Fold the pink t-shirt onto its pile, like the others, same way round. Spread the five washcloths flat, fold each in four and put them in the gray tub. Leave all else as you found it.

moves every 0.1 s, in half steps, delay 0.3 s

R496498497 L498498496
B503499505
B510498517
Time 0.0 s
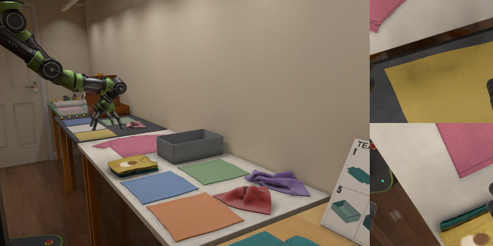C512 R394590660500600500599500512126t500425646i512574647m488574647e341509619 L357608774500600500401500488126t500575645i512426647m488426647e310523725

L499498498 B520496533
B529495548
B536494560
B541493567
B542493569
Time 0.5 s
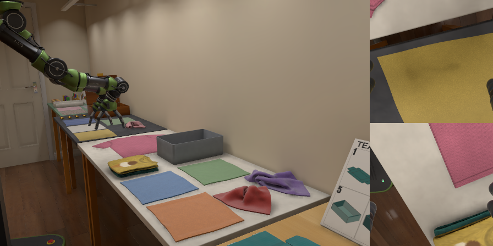C512 R398589672500600500598500521126t500425646i512574647m488574647e350508627 L351608782500600500402500479126t500575645i512426647m488426647e310522730

B540493566
B535494559
R493494495 B528495549
B520496534
B510498517
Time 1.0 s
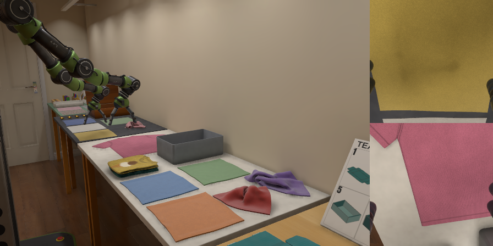C512 R408590707500600500590500544126t500425646i512574647m488574647e370509650 L336609802500600500410500456126t500575645i512426647m488426647e307523740

hold
hold
hold
hold
hold
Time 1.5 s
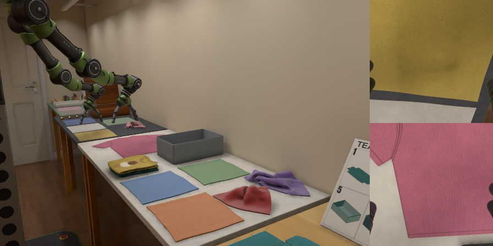C512 R408590716500600500587500550126t500425646i512574647m488574647e374509657 L329608806500600500413500450126t500575645i512426647m488426647e305523743

hold
hold
hold
hold
R512494498508494493500 L516484491500510496500
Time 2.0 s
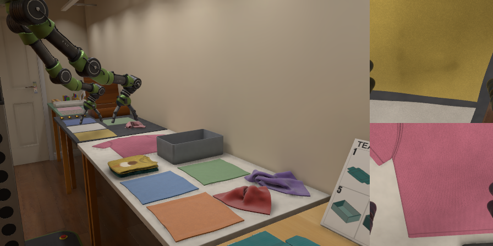C512 R408590716500600500587500550126t500425646i512574647m488574647e375508657 L330609806500600500413500450126t500575645i512426647m488426647e305523743

R530492504514488488500 L535474490500522491500
R545492507519484485500 L552468487499530489500
R550492512521484484500 L557468487499532489500
R551492511520484482500 L557468487499532489500
R551488511519482481500 L554468486500532488500
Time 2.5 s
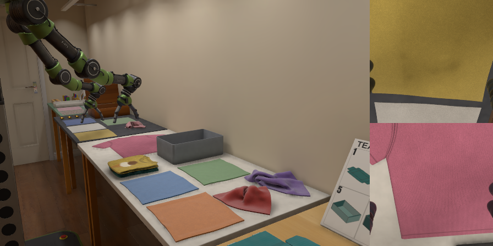C512 R412589717505600506584492554126t500425646i512574647m488574647e374510655 L334605805504600499409503459126t500575645i512426647m488426647e306524741

R550484504515476482500 L553466485499532489500
R552480495511472483500 L551466481500532491500
R552478487509470484500 L550466479500532491500
R552476483508468485500 L549466478500534491500
R549474482505468484500 L549466478500534491500
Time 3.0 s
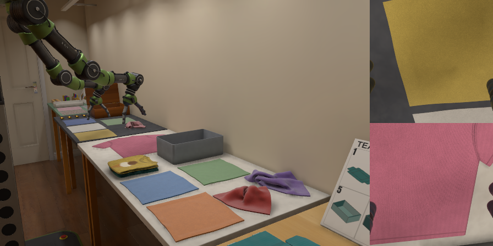C512 R424586720515597521573475564126t500425646i512574647m488574647e375512652 L347599802511599497402510482126t500575645i512426647m488426647e309525738

R548474479503468485500 L548464476498534492500
R547474477501470486500 L546464475499532494500
R545472473500470487500 L545464473499532494500
R542472473499470485500 L544464472501532493500
R542472468497470486500 L543464470501534493500
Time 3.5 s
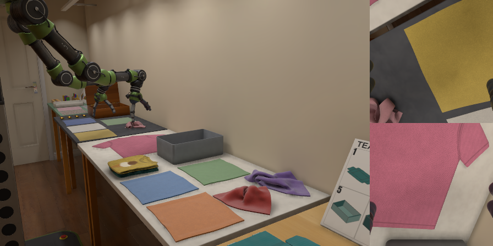C512 R435582716520594528552466578126t500425646i512574647m488574647e376514649 L357592798515599493401516507126t500575645i512426647m488426647e311525734

R541472466495470487500 L540464469500534496500
R540470465495470487500 L539464467500534496500
R536470462493470488500 L536464466500534496500
R534470459491472487500 L536464466500534496500
R533470457489472488500 L534464466501532497500
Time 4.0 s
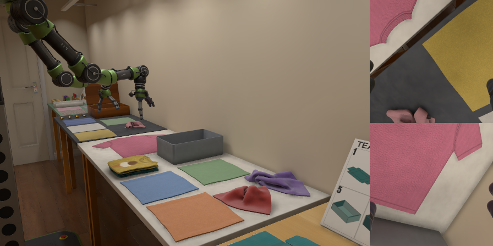C512 R444576711522592531530463588126t500425646i512574647m488574647e377516646 L367584792517598489407520531126t500575645i512426647m488426647e313526731

R532470455487472489500 L533462464501532497500
R533468452488474491500 L530462463501534497500
R530468450486474492500 L528462464501534497500
R528468446485476492500 L526462463501534497500
R525468445482476492500 L526462463501532497500
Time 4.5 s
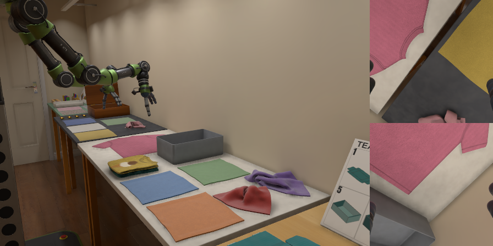C512 R452569702523593529507469595126t500425646i512574647m488574647e378518642 L374577785516598485418522553126t500575645i512426647m488426647e315527727

R525468441482478492500 L523462463502532499500
R523466442480478493500 L522464461504534498500
R521464438481478494500 L520464462504534498500
R518464438479480495500 L519464460503534501500
R516466434477482496500 L516462462503532501500
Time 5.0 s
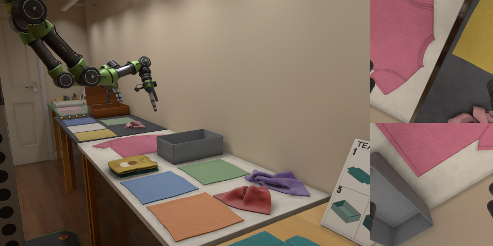C512 R458563690524595521488481597126t500425646i512574647m488574647e378519639 L380569777513598482434522572126t500575645i512426647m488426647e316528723

R514464433476482497500 L515462460503532501500
R513462432476484497500 L513464461503532501500
R512462430475484500500 L513464461504532500500
R509462429475486500500 L511464462505532502500
R505460426473486501500 L509462463505532502500
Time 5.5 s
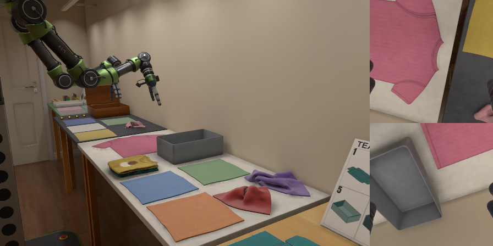C512 R462555676524597509474497596126t500425646i512574647m488574647e378521635 L384561769508598482453520586126t500575645i512426647m488426647e317528720

R503458426473488501500 L508462464505532502500
R500458425474490503500 L505464463505532502500
R497458424472492504500 L505464463505532502500
R495456423472492504500 L502464462505532502500
R492454422472494506500 L503464464506530503500
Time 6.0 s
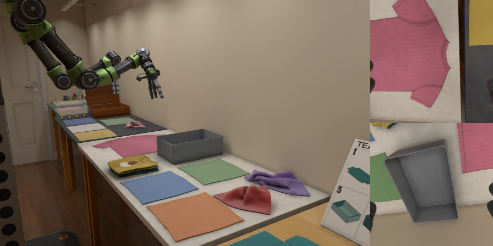C512 R464547660523597493464515592126t500425646i512574647m488574647e378523632 L386554762503599485475515596126t500575645i512426647m488426647e318529716

R487454423472494506500 L500464463506530503500
R483454423473496508500 L500464466506530503500
R480454422473498508500 L497464465506530503500
R478450423473500510500 L498464467506530503500
R474450423472500511500 L495464466508530502500
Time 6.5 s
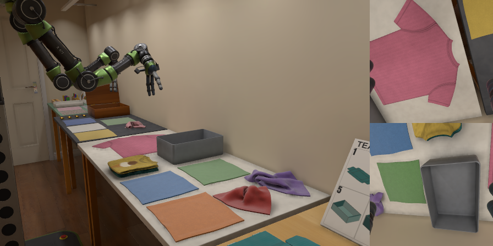C512 R462537643520595475458531585126t500425646i512574647m488574647e377524629 L387546754498599490498510599126t500575645i512426647m488426647e318530712

R471450425473502513500 L494464469509530504500
R468450424473502513500 L493464467509530504500
R464448426474504514500 L493464470509530504500
R461448428474506514500 L493464470509530504500
R457446430474508514500 L491464471511528503500
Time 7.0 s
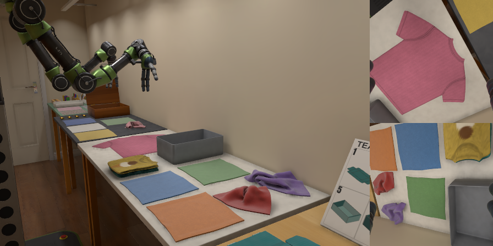C512 R457527627512589456455544578126t500425646i512574647m488574647e377526625 L386539748494600497520505598126t500575645i512426647m488426647e318530709

R453448430475508516500 L489464472511528503500
R449448432477510517500 L489464472511528503500
R449450439479510516500 L488466474509526504500
R461464458484508513500 L489476481506518503500
R480480479
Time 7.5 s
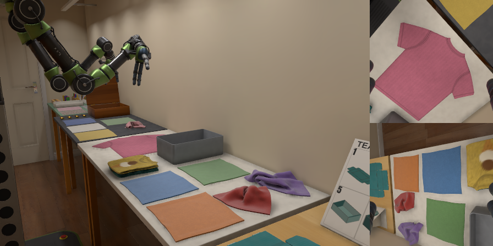C512 R448516611500580441453553571126t500425646i512574647m488574647e375527622 L385531742491599506540498591126t500575645i512426647m488426647e318531705

L496496497
hold
hold
hold
hold
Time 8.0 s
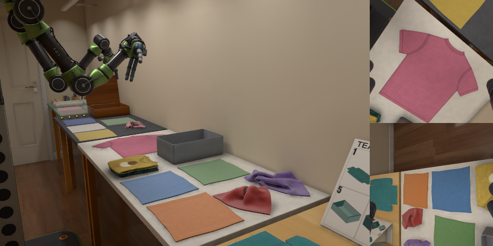C512 R443511606493576435453555569126t500425646i512574647m488574647e375527621 L384528739490599510548496588126t500575645i512426647m488426647e318531704

R495498498
R495498498 L495496498
R495498498
hold
hold
hold
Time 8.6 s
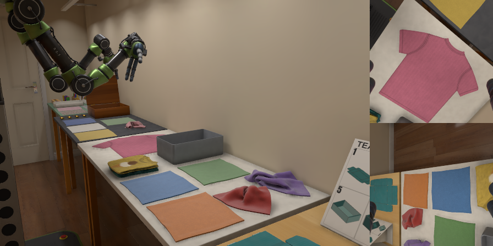C512 R443511605493576435453555569126t500425646i512574647m488574647e375528621 L384528739490599510547496588126t500575645i512426647m488426647e318531704

R507518510500486504500t500503501i500498501m500498501 L498520501503504501500t500497501i500503501m500503501
R519540519499474510500t500511504i500491503m500491503 L501542502503506501500t500489504i500509503m500509503
R526558527499464514500t500505500i500495500m500496500 L502558504503510501500t500495500i500505500m500505500
R528564530499460514500 L502562504503510501500t500498500i500501500m500501500
R525568534500460513500i500500498m500500498 L499564503503510501500t500489502i500508502m500508502
R523572538503460514500t500502499i500498499m500498499 L498566501503510501500t500498499i500502499m500502499
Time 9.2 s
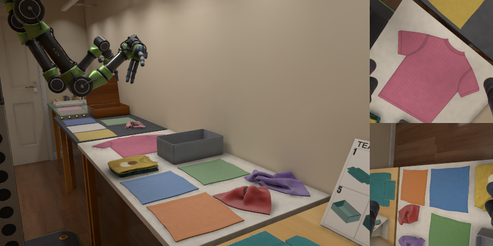C512 R446516608497575434442553563118t500432648i512568649m488568649e372529621 L384534740490599511550495586119t500568648i512432648m488432648e314533703

R518574542505462513500t500503499i500497499m500497499 L496566497502512499500
R516576542505462513500t500504500i500496500m500496500 L496566497502512499500t500503497i500502498m500502498
R511578544507462512500t500504500i500496500m500496500 L494566494502512499500t500499499i500502499m500502499
R507582546508462514500t500505500i500495500m500495500 L492566493500510500500t500497499i500503499m500503499
R502584549509464513500i500495500m500495500 L491566491499510498500t500496500i500504500m500504500
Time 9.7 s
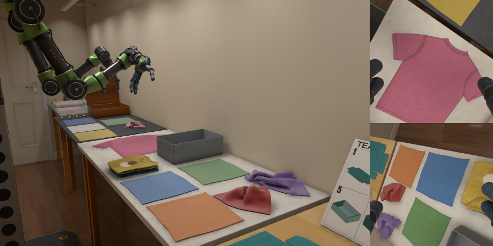C512 R451532616508576436422544543113t500434646i512564647m488565647e365532619 L384548740490599514557494582113t500566646i512436647m488436647e306536701

R497584549509464513500t500504500i500495500m500495500 L488568491499510498500t500496500i500504500m500504500
R491586550511464512500t500504500i500495500m500495500 L487568489499510498500t500495500i500505500m500505500
R488586552512466514500t500504500i500495500m500495500 L484568488499510498500i500504500m500504500
R480588552514466513500t500504500i500495500m500495500 L483568486496510497500t500496500i500504500m500504500
R477588554515468515500t500504500i500495500m500495500 L482568485496510497500t500495500i500505500m500505500
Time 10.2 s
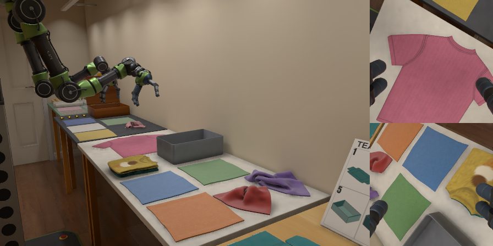C512 R452550627516581444409534522100t500440646i512557647m488558647e358535616 L383562738492599514563494577101t500560646i512442647m488442647e297538699

R470588553517468514500t500504500i500495500m500495500 L480568484496510497500i500505500m500505500
R467588552517470514500t500504500i500495500m500495500 L477568483496510497500t500495500i500505500m500505500
R462588551517472514500t500504500i500495500m500495500 L476568481496510497500t500495500i500505500m500505500
R460582547517474514500t500505500m500496500 L473564480496508497500t500495500i500505500m500505500
R468556533515482510500t500505500 L481544485496506497500t500498500i500501500m500501500
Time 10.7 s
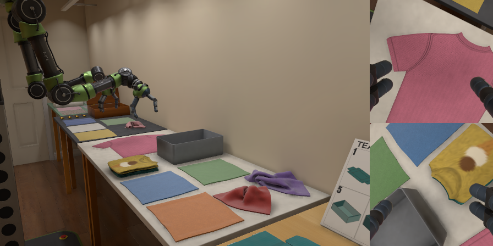C512 R448570639519588456403522502087t500446646i512550647m488551647e351537612 L379577735494599512569495573088t500554646i512448647m488448647e288539697

R482528517t500507500i500494500m500494500 L489522492t500489500i500508500m500508500
Rt500514499i500488499m500488499 Lt500498500i500502500m500502500
Rt500500499i500501500m500501500 Lt500491500i500508500m500508500
R499500498500500500500t500496500i500504500m500504500 Lt500503500i500498500m500498500
hold
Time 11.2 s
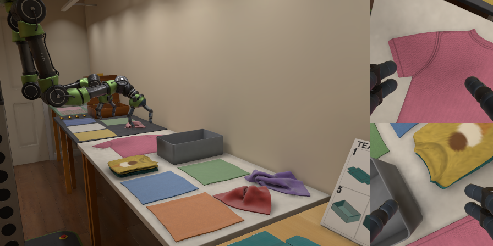C512 R442581646518592466402516492070t500456646i512543646m488543646e347538610 L376586733496599510572496570072t500545646i512455647m488455647e282540696

hold
R479526516507492505500t500501500i500499500m500499500 L488520491497502499500t500499500i500501500m500501500
R461554533512484509500t500508500i500494500m500494500 L477542483497506499500t500496500i500504500m500504500
R446574543517480514500t500503500i500496500m500496500 L467560477495508498500i500503500m500503500
R438578545519478515500t500506500i500495500m500495500 L463564474495508498500t500486498i500511499m500511499
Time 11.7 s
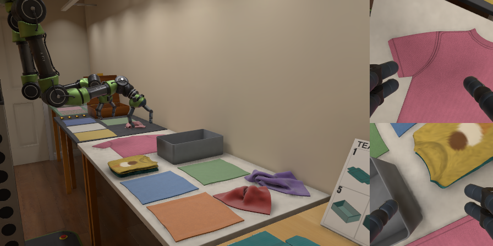C512 R442582646518593467402515491077t500452646i512546646m488546646e347538610 L376587732496599510572496570075t500547646i512454647m488454647e282540696

R434578543522480515500t500517498i500487499m500487499 L462564473494506497500t500499500i500501500m500501500
R429576541523480517500t500505500i500495500m500495500 L460564472492506498500t500489498i500509499m500509499
R427572537523482517500t500502500 L459562470491506496500t500500501i500503500m500503500
R423570535523484517500t500505500i500494500m500494500 L457562471491506496500t500492499i500506500m500506500
R422566533525486516500t500501500i500498500m500497500 L453560469492506498500t500499501i500502501m500502501
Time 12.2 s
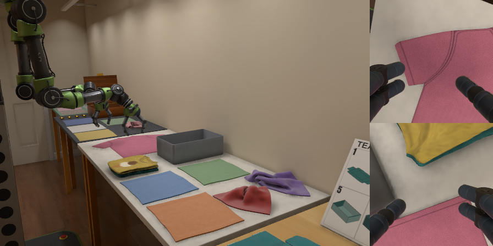C512 R429599656511598482403507478051t500467645i512535646m488535646e340539605 L369600727497600506575498566059t500538645i512461646m488461646e273540694

R425560529522488515500t500507499i500495500m500495500 L454554470494506497500t500492499i500506500m500506500
R447542520516492512500t500498500i500501500m500501500 L465538478495504498500t500501500i500501500m500501500
R471520509m500501500 Lt500502500
hold
hold
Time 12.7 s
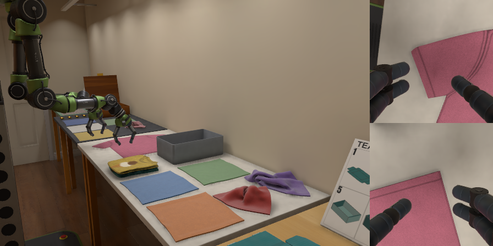C512 R413613663500600498405500469045t500469645i512532646m488532646e335540601 L360613721499600501578500563044t500530645i512468646m488468646e264539692

R499500498502500499500
hold
hold
hold
R500518500 L500520500
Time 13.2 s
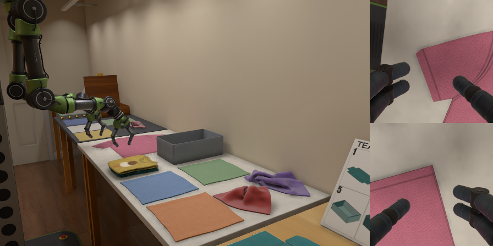C512 R412614664500600500405500468050t500466645i512533646m488533646e334540600 L360613721499600500578501563049t500534645i512467646m488467646e264539692

R503540501 L500540500501500497500
R505556502 L499556503
R505556502 L499558503
R503546501 L499548503
R499536498 L497538499
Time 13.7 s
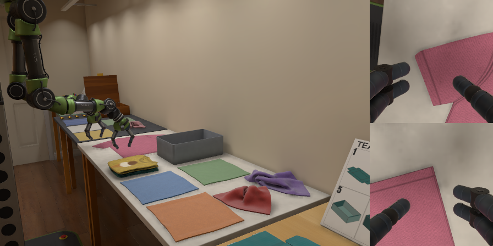C512 R413619664500600500405500468050t500466645i512533646m488533646e336540601 L360619721500600500578500563049t500534645i512467646m488467646e265539693

R499528498 L497528499
R497524499 L497524499
R499518498499500498500 L499518498
R500514500 L499514498
R500510500 L499510498
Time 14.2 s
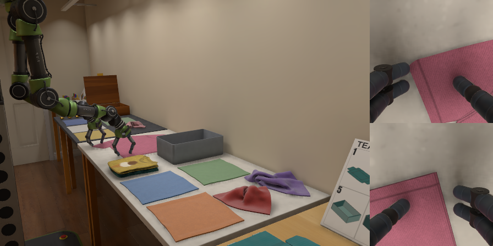C512 R413627664500600500405500468050t500466645i512533646m488533646e338540604 L360627721500600500578500563049t500534645i512467646m488467646e267539693

R497508499 L499508498
Lt500501501
Rt500499501 L497506499
Rt500499501
hold
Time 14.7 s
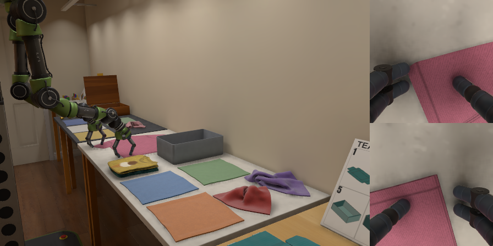C512 R413629664501600500405501468049t500466645i512533646m488533646e339540604 L360629721501600500578499563049t500533645i512467646m488467646e268539693

Lt500502501
hold
R499506498t500502500i500499500m500499500 L497506499t500497500i500502500m500502500
R500504500t500510498i500493499m500493499 L500506500t500488498i500509499m500509499
R503504501t500501500i500499500m500499500 L501504502t500478493i500517496m500517496
R503504501t500511498i500491499m500491499 L502504504t500468487i500526493m500525493
R504502500t500518495i500485497m500485497 L502502504t500473488i500523493m500523493
Rt500528489i500477493m500477493 L504500503t500487496i500513497m500513497
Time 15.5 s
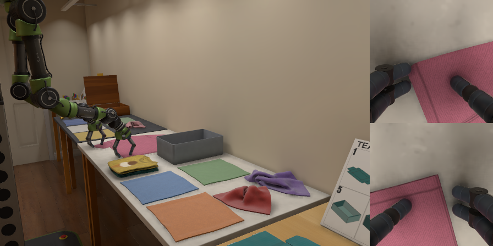C512 R414629665501600500405501468041t500472644i512530646m488529646e339540604 L360629721501600500578499563032t500523643i512474645m488474645e269539693

R504502500t500527488i500477492m500477492 L504498503t500498502i500505500m500504500
R504498500t500516493i500484495m500484495 L504498503t500508505i500497502m500497502
R505498502t500503501i500494500m500494500 L504498503t500516508i500491504m500491504
R504498500t500498504i500499502m500499502 L504500503t500518507i500488504m500489504
R505500502t500497504i500501502m500500502 L502500504t500511505i500493503m500493503
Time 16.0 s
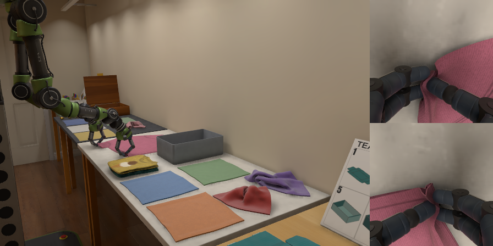C512 R415630665500600500405500468000t500497636i512509640m488509641e340540605 L361630722500600500578500563000t500505638i512490642m488489642e270539694

R505500502t500492505i500504502m500504502 L502502504t500508504i500496502m500497502
R505500502t500489506i500507503m500506503 L502502504t500500501i500502500m500502500
R505500502t500489505i500507503m500507503 L503504505t500487495i500512496m500512496
R505500502t500496503i500503502m500502502 L503504505t500475487i500522491m500522491
R504502503t500504499i500495499m500495499 L505504504t500472484i500524489m500524489
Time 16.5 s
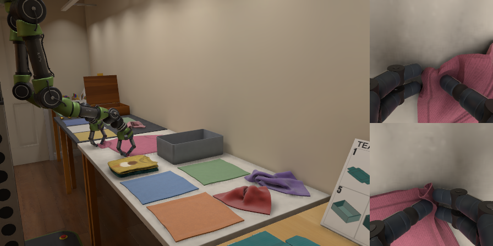C512 R416630665500600500405500468005t500490642i512512644m488512644e341539606 L362629723501600500578499562020t500518645i512480647m488481647e271539694

R503502501t500514494i500487495m500487495 Lt500481489i500518492m500517492
R504502500t500523487i500479491m500479491 L504498503t500483491i500516493m500516493
R504500500t500523486i500480490m500479490 L504498503
R505498502i500482492 L504498503t500482490i500516493
L504500503i500517492m500517492
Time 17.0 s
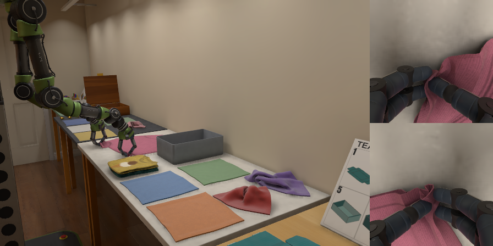C512 R418630666500600499405500468000t500496640i512508643m488508644e342539607 L363630724500600500578500563000t500505639i512492643m488493642e272540694

Rt500519489
Rt500518489i500484492m500483492 Lt500481489
Rt500517490m500484492
Rt500519488i500483491m500482491
Rt500520488i500482491 Li500518492
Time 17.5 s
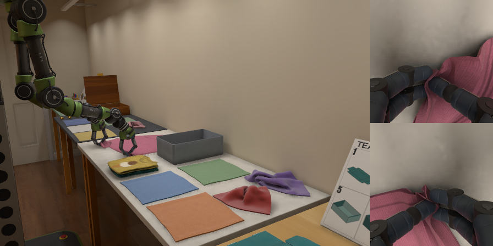C512 R419630666500600500405500468000t500496640i512506644m488507644e343539608 L364630725500600500578500563000t500505640i512493643m488493643e273540694

R500500500
hold
Rm500481491 Li500518491m500518492
hold
Rm500481490 Lt500480488m500518491
Rt500521487
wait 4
R499502498 L500500500
hold
hold
hold
R496496497 L496496497
R493490495 L491490496
R487486493 L487486493
R484486491 L484484491
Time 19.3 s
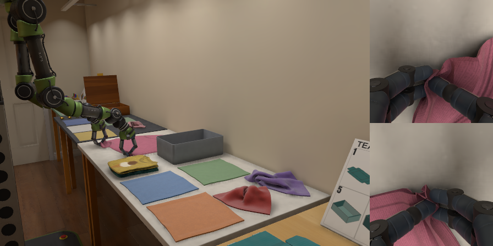C512 R419630666500600500405500468000t500496641i512506644m488506644e343539608 L364630725501600500578500563000t500505640i512493644m488493644e273540694

R474488485i500481490 L474488485
R461492478 L461492478
R453494473 L454496475
R451496472 L449496473
R451496472 L449498473
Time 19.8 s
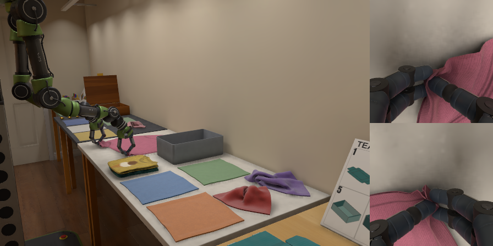C512 R415627664500600500405500468000t500496641i512506644m488506644e338540604 L360627722500600500578500562000t500505640i512493644m488493644e268539693

R449498473 L449496473
R449498473 L451498472i500519491
R449498473 L451498472
R451496472 L451496472
R451496472 L449496473t500480488
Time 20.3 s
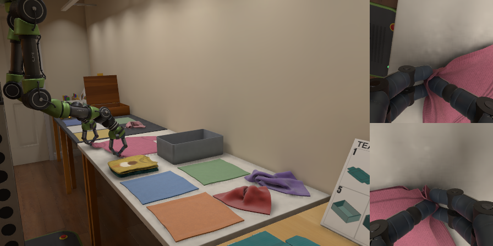C512 R404627658500600500405500468000t500496641i512506644m488506644e330540596 L349627717501600500578499563000t500505640i512493644m488493644e257537692

R451496472 L448496471
R449498473 L449498473
R449498473 L449498473i500519490m500518490
R452496474 L452498474
R461498478 L461498478
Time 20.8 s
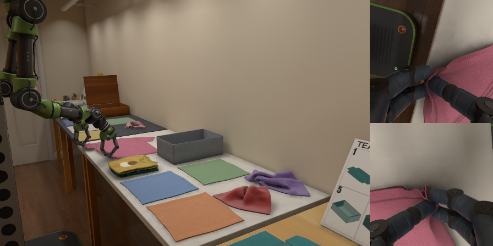C512 R394626652500600499405500468000t500496641i512506644m488506644e323538587 L339626711501600500578499563000t500504640i512493644m488494644e247534693

R470498482 L471498484
R477500487 L477500487
R481500490 L481500490
R487500493 L486500492
hold
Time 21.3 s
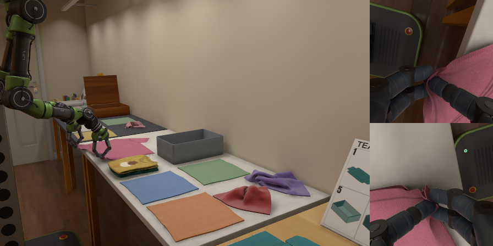C512 R385626648501600500405500468000t500496641i512506644m488506644e318537581 L331626707501600500578499563000t500504640i512493644m488494644e240531696

hold
hold
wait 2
R500496500 L502484499
R500492500 L503468501
R503490501 L506456503
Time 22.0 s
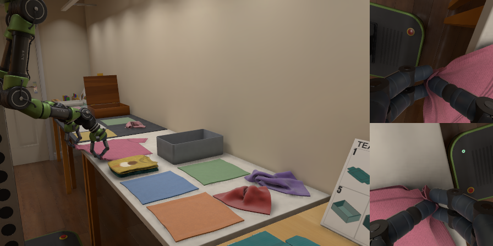C512 R384626647500600500405500468000t500496641i512506644m488506644e318536579 L329626706500600500578500563000t500504640i512493644m488494644e239531697

R503490501 L513454507
R505490502 L518454508
R506490503 L522456511
R509490504 L527458512
R509490504 L534460516
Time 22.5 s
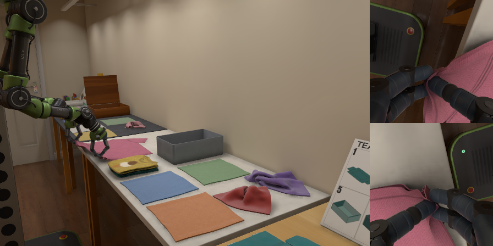C512 R384624647500600500405500468000t500496641i512506644m488506644e318536579 L331618706501600500578499563000t500504640i512493644m488494644e237530696

R512490505499500503500 L539462517499500503500
R512492505497500504500 L543464520498500505500
R515492506497500506500 L544466522497500506500
R515492508496500509500 L549470523496500509500
R516494509495500512500 L552474524494500510500
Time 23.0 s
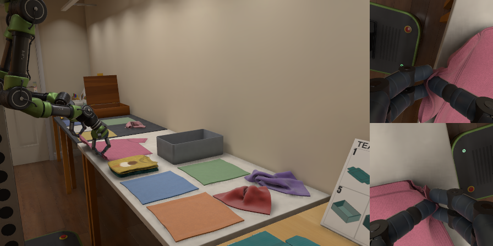C512 R387622648499600499405499468000t500496641i512506644m488506644e318537581 L338609710499600500578501562000t500504640i512493644m488494644e242532693

R515494508493500513500 L556476527495500512500
R518496508492500511500 L556480528495500512500
R518496508494500510500 L559484529495500512500
R518498508494500510500 L561488528492500511500
R518498508495500512500 L561492528492500511500
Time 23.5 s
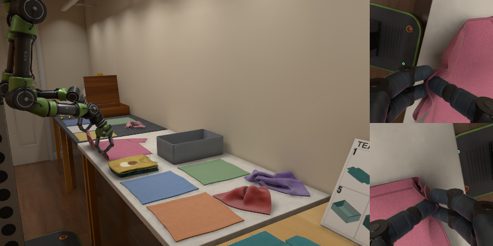C512 R390621650492600495406490468000t500496641i512506644m488506644e322538587 L349604715492600496578509562000t500504640i512493644m488494644e256537691

R518500508495500512500 L561496528494500510500m500518491
R518500508493500513500 L562500530495500512500
R518502508492500511500 L562506530495500512500
R516502509492500511500 L561508528495500512500
R515504508494500510500 L558512527494500510500
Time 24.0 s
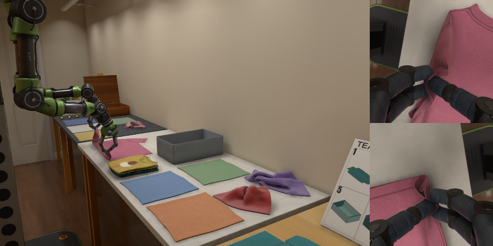C512 R394621652483598491407481469000t500496641i512506644m488506644e327539593 L363603722483598491576519562000t500504640i512493644m488494644e275540695

R515504508494500510500 L556516527494500510500
R515504508494500510500 L553520526494500510500
R515504508495500512500 L552524524494500510500
R515506508495500512500 L549528523494500510500
R513508507493500513500 L545530521494500510500
